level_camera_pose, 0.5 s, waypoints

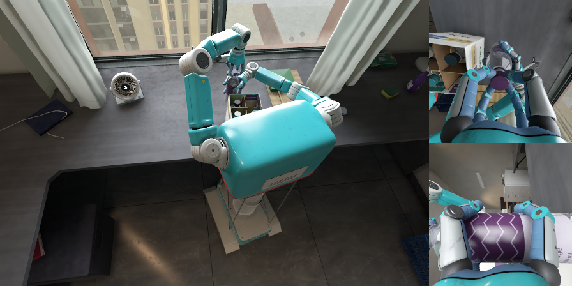R 119 983 892, -63 -2 -78, 54 70 -46, 71, tips 0 -46 122, 38 0 122, 0 38 122, -41 0 122. L 134 864 911, 0 100 2, -84 -1 55, 24, tips 0 17 122, 19 0 123, 0 -20 123, -18 0 122. Base. Camera 1930, 3 87 50, 100 -4 0
R530746473437498422554570454071t500500500i500500500m500500500r500500500 L534716478500600502416499555024t500500500i500500500m500500500r500500500 B500500500

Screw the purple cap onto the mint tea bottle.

R530746473437499422554570454056t500513498i482500497m497482496r519500497 L533717478500600501417499555009t501477486i466501476m504533478r529501480
